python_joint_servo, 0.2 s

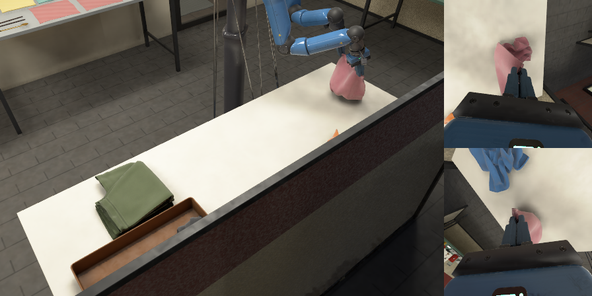R joints 4 12 105 12 -99 -122, 560 -202 244, 30 18 -94, -79 -50 -35, 6. L joints -43 15 102 -21 -109 -23, 460 -40 245, 30 18 -94, 79 50 35, 7. Torso joints 826. Base. Camera 386 -1896 1246, -21 69 -69, 96 29 0
right.servo_j([0.063, 0.211, 1.825, 0.203, -1.731, -2.137])
right.gripper.move(0.006)
left.servo_j([-0.758, 0.254, 1.772, -0.366, -1.898, -0.396])
left.gripper.move(0.007)
torso.move(0.826)
base.move(0.000, 0.000, 0.000)

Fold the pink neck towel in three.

right.servo_j([0.070, 0.186, 1.974, 0.235, -1.712, -2.028])
right.gripper.move(0.007)
left.servo_j([-0.758, 0.256, 1.879, -0.484, -1.895, -0.554])
left.gripper.move(0.008)
